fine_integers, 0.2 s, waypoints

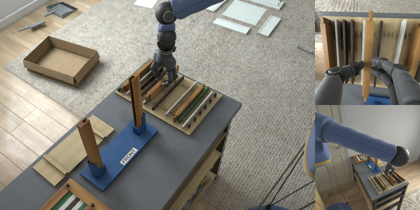R 798 -230 94, 9 -1 -100, -99 13 -9, 14, tips 0 -18 175, 15 18 178, -15 18 177. Base. Camera 262 712 1189, 33 -55 -76, -87 -49 -2
79817,-22972,9431,-20341,23127,-998,1412,0,-1817,17534,1517,1846,17753,-1517,1845,17745,0,0,0

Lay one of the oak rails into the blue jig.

79194,-22218,14189,-20406,23180,-866,5,0,204,16624,1517,61,17055,-1517,61,17047,8,16,-4
